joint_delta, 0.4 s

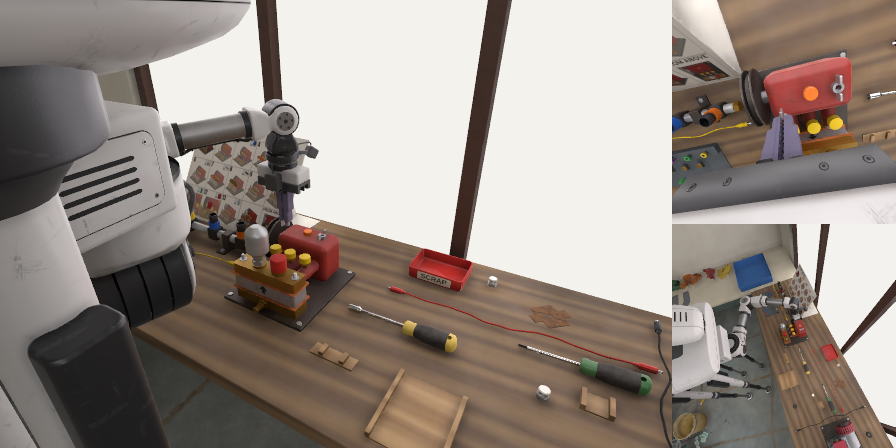R joints -71 92 85 104 87 95 148, 709 159 153, -1 0 -100, -3 -100 0, 3. Torso joints 653. Base. Camera 51 -349 567, 77 44 -47, 49 -87 0

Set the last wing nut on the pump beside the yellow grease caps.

R535484526466526477500497 B500500500
